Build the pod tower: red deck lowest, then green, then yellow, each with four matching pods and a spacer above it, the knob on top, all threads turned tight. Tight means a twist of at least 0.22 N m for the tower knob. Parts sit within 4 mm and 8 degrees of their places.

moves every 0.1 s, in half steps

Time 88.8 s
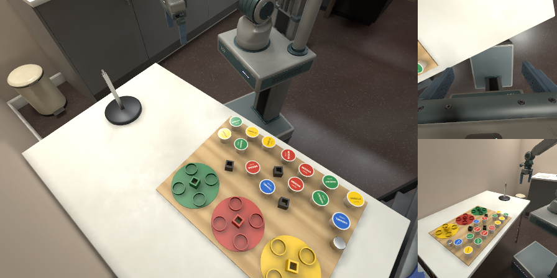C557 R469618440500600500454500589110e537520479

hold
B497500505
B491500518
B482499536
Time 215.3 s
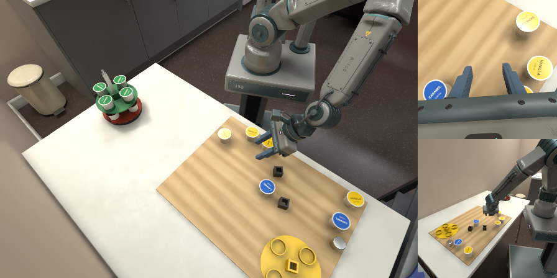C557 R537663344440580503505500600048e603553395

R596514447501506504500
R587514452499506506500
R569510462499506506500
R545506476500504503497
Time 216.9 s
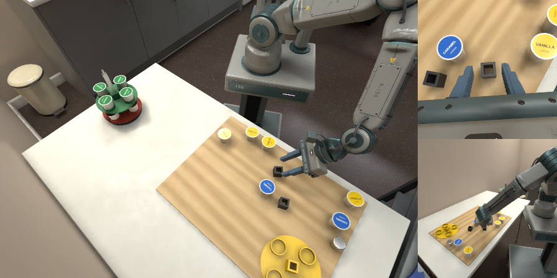C557 R554672333437577507510500599045e612567391

R490548503
R494536499
R499520498
R500510500
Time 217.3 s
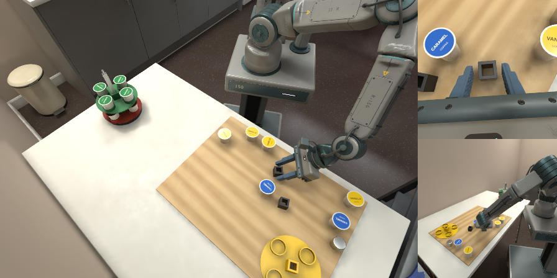C557 R553679333437577507510500599045e613572387

hold
hold
R500500500500500500460
R500500500500500500460
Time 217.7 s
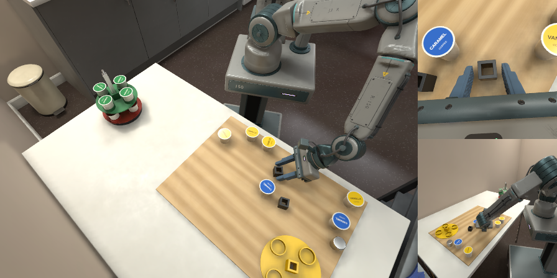C557 R553680333437577506510500600037e613572387

R500500500500500500463
hold
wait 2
R497482502
R488460504500498500500
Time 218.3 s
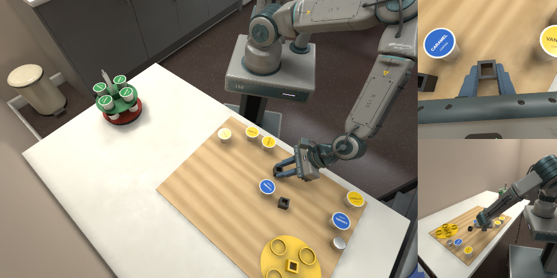C557 R553678333437577506510500600027e613571388

R464440515502496499500
R437432523502494499500e463432521
R416436531502492499500e456432518
R405446537500490500500e458440517
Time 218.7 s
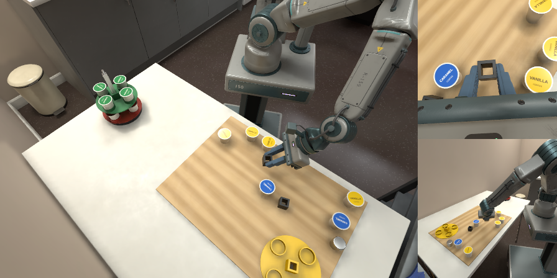C557 R540665339437578504505499600027e606559392

R400458541501488502500e457452513
R397466540503488500500e456458508
R397470540502490499500e454462502
R397470540502490499500e453464501
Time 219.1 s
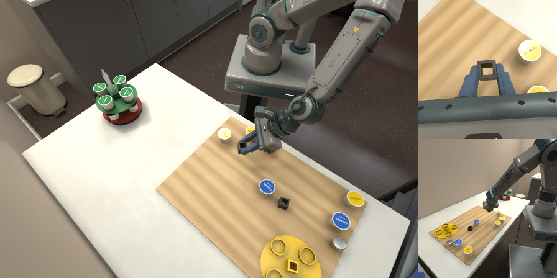C557 R519658347438578499497498600027e597550394

R397470540500488500500e450466500
R397472540500488500500
R397472540500488500500
R397472540502490499500
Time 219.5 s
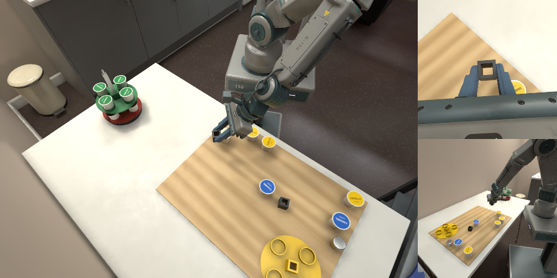C557 R498653356438578494488498599027e586543393

R397470543502490499500
R398470545502488499500
R399470546501488502500
R401470548501490502500
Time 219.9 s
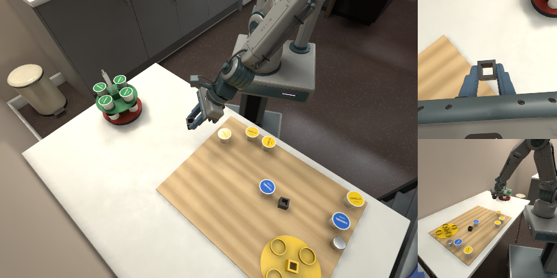C557 R478647365439579490480497598027e571537394

R402472549500490500500
R403472551502488499500
R401470552502488499500
R406470551502488499500
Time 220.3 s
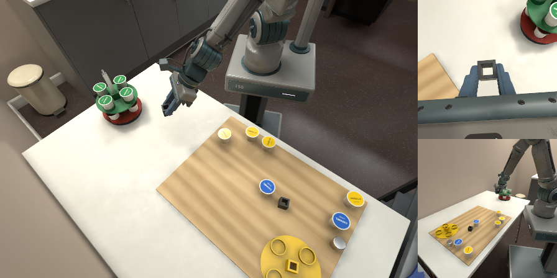C557 R461642374441579486473496596027e553531400

R416474548500490500500
R428478544500492500500
R437480540501492502500
R444482535500494500500
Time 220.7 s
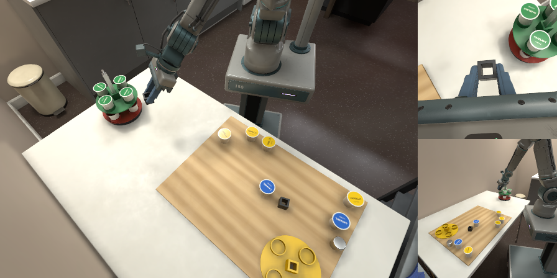C557 R444637384442579482466496594027e537526412

R453486531500494500500
R456486528502496499500
R456486528502494499500
R455486529500496500500
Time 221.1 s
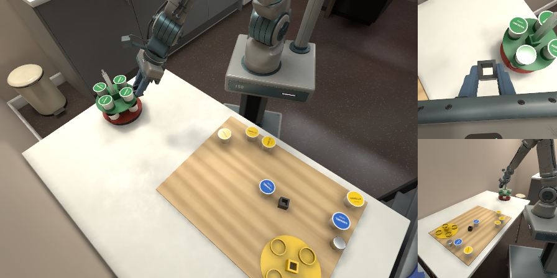C557 R435634389443580481462495592027e527525423

R455486529500496500500
R457486525500494500500
R455486529500494500500e466504548
R448484534500494500500e465508547
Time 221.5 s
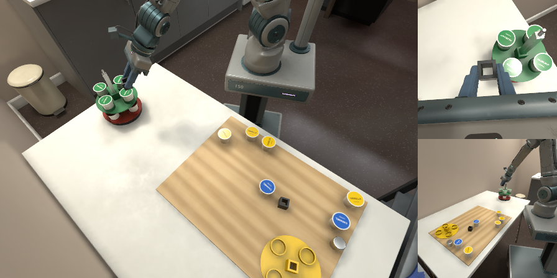C557 R427631394443580479459495591027e519525434

R439482536502492499500e459512551
R428480544502490499500
R419476552500490500500
R417474556501490502500
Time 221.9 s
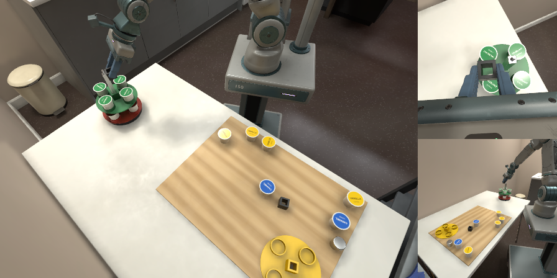C557 R411626404445580476453494588027e510529446

R429476546501492502500
R450484533500494500500
R474492515500496500500
hold
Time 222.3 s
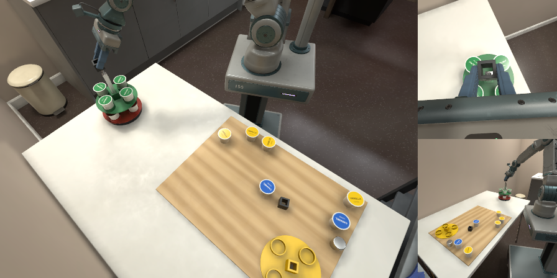C557 R402624410446580474450494586027e503533455

R500500500
hold
R501502502
R500518500
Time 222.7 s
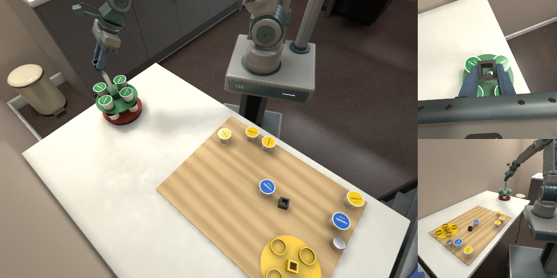C557 R402624410446580474449494586027e503533455

R500534500
R500536500
R503526500
R502514506
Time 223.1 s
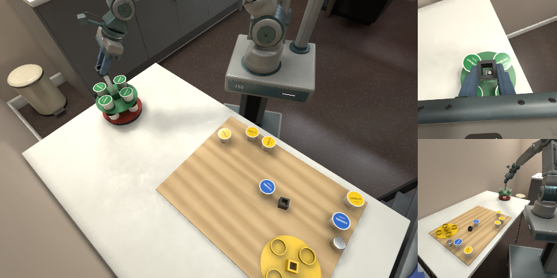C557 R402630410446580474449494586027e501534454

R502510509
R502512506491500502500
R501512502484500505500
R500508500485500504500
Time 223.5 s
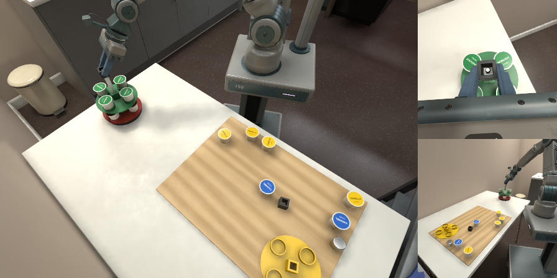C557 R403633411444577469450498586027e499535458

hold
hold
hold
hold
R500516500
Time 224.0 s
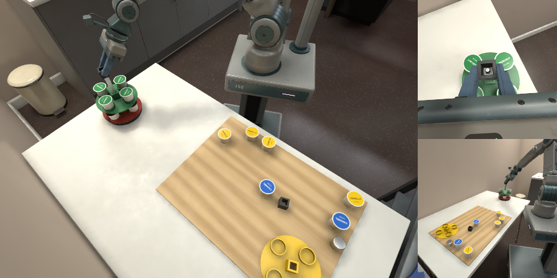C557 R403633411444577468449500586027e499536460

R500534500
R500558500
R500570500
R500572500
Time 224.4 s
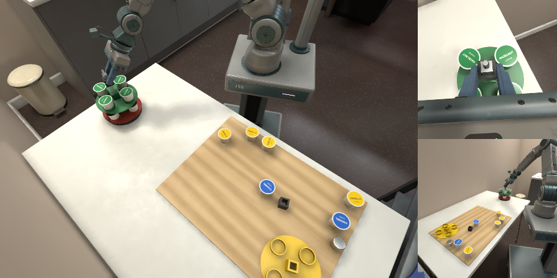C557 R403643411445577468449500586027e494539458

R501564502
R503546500
R501528502
R500512500
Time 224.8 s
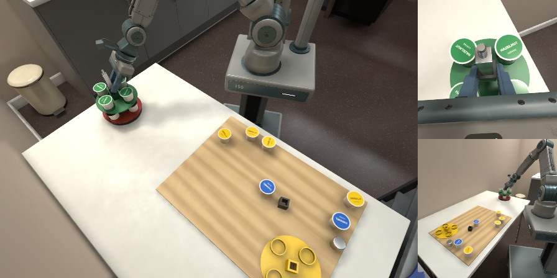C557 R403653411444577468449500586027e488543456

hold
hold
R500500500500500500513
hold
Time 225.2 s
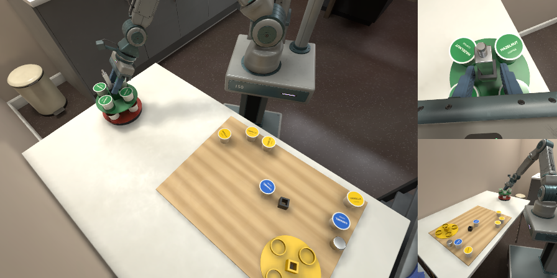C557 R403653411444577468450500586040e488543456

hold
hold
R507492502
R517478510
R536458521
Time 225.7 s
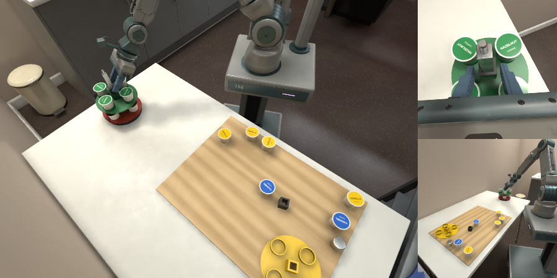C557 R405650412444577468450499586040e490542457

R557444535
R577452522500498500500
R590476487500494500500
R593500447502490499500
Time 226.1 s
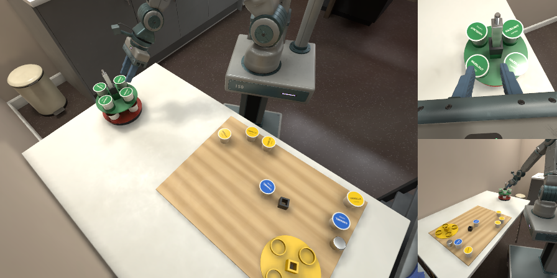C557 R421643413445576467447499585040e503533461

R587512426502488499500
R584514419500488500500
R580514414500488500500
R579514412500488500503
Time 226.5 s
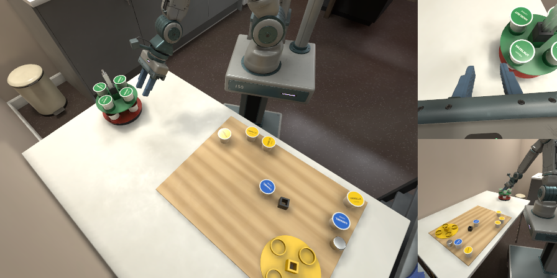C557 R436645399447577463441499581040e509529448

R576516412499488498500
R578516414499488498500
R576516412500488500500
R578514411500488500500
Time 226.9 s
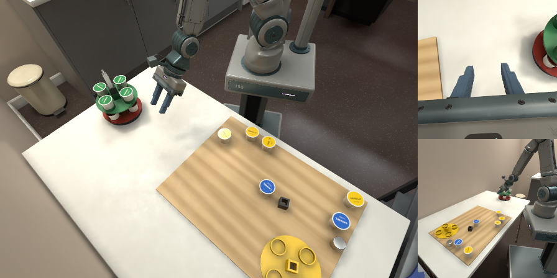C557 R451648381451577459435499576043e513528435

R576514412500488500500
R578516414500488500500
R578516414500486500500
R579516412500486500500
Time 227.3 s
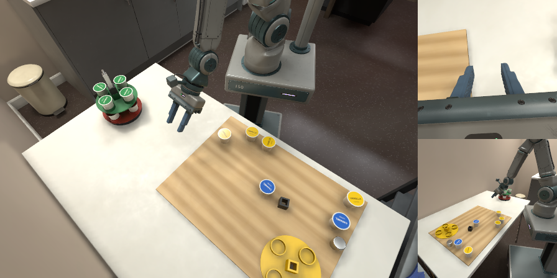C557 R468652361455577454428499569043e516529423

R578514414500488500500
R579514412500488500500
R576514412500488500500e516514445
R576514412500488500503
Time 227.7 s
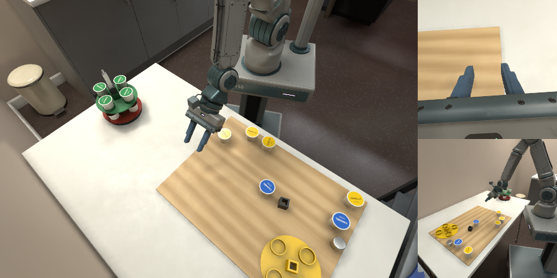C557 R484655343459577451423499563044e520531411

R578516414499488498500
R579514412500486500500
R578514414500486500500
R578514414500488500500
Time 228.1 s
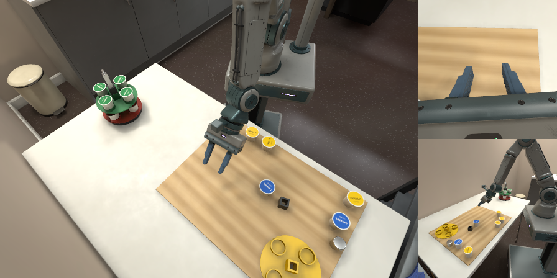C557 R499658326463577447417499556046e526535399

R578514414500488500500
R578514414500488500500
R578514414499488498500e534530449
R578514414499488498503e534532449
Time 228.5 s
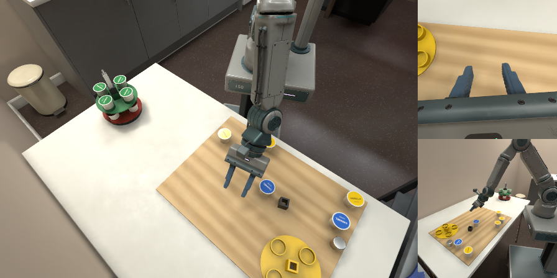C557 R515661308468577444413499549046e534541388

R578514414500488500500e541534451
R578514414500486500500e548536451
R579516415500486500500e552538453
R576514415498488501500e553540455
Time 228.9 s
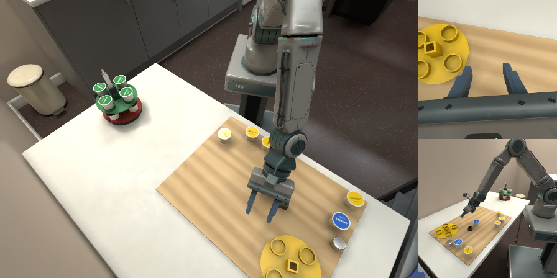C557 R530664290473577442409499541049e544548378

R578514414500488500500e553544457
R578514414500488500500
R576512415499488498500
R567512426499490498500
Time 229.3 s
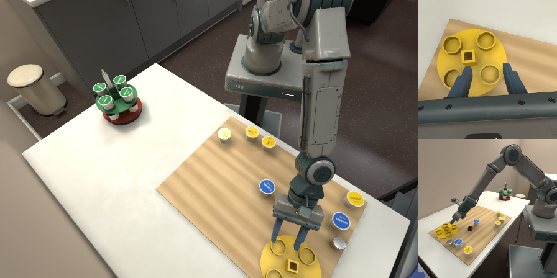C557 R546667273478577440406499533049e554557369

R551508444500492500500
R529504465
R514500485
hold
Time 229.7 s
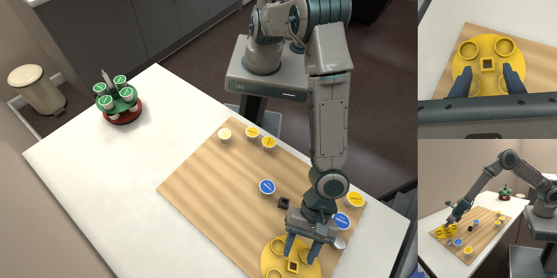C557 R551668266480577440405499531049e554563365

hold
hold
R496512488
R493524480
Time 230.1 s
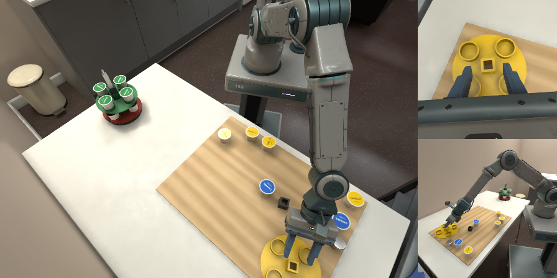C557 R551669265480577440405499531049e554564365

R492538476
R494542479
R496540488
R498532494
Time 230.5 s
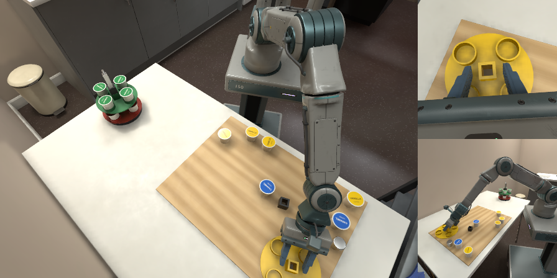C557 R550677262480577440405499531049e553572360

R502516499
R500506500
hold
hold
hold
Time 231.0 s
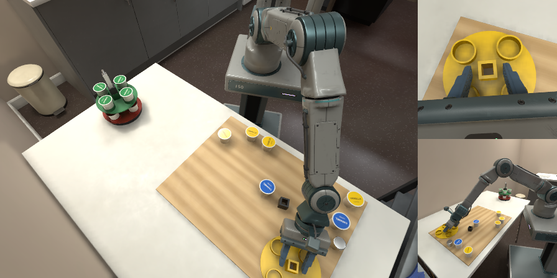C557 R550679261480577440405499531049e554573360

R500500500500500500460
R500502500500500500460
R500502500500500500460
R500502500500500500490
R498502501500500500490
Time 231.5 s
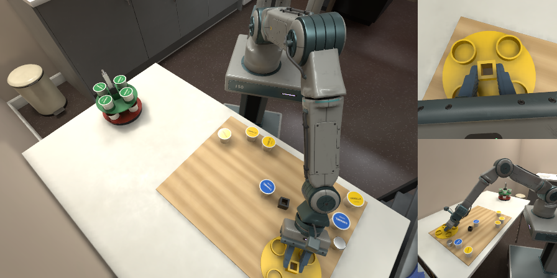C557 R550679261480577440405499531027e554573360

R498502501500500500490
hold
hold
hold
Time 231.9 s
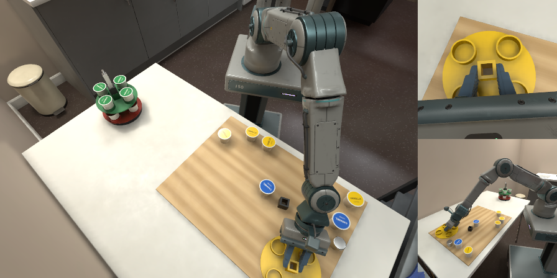C557 R550679262480577440405499531027e554573360

hold
R497482502
R490462510
R471436527500504500500
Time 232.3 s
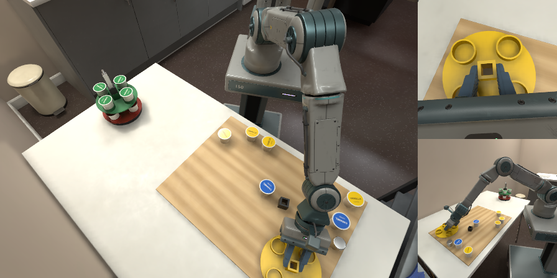C557 R549676262480577440405499531027e553570361

R452428546500508500500
R436432561500510500500
R426444571501512502500
R421456578501512502500
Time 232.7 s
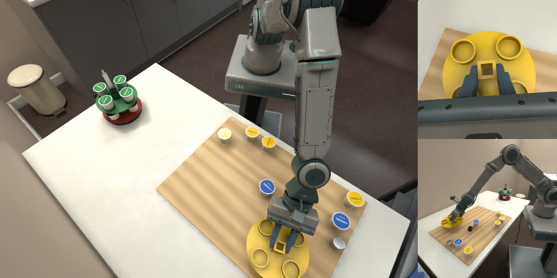C557 R539664272476577441407499536027e549556370

R421464578503512500500e492444549
R418468580503514500500e489450548
R419470579503514500500
R419470582501514502500
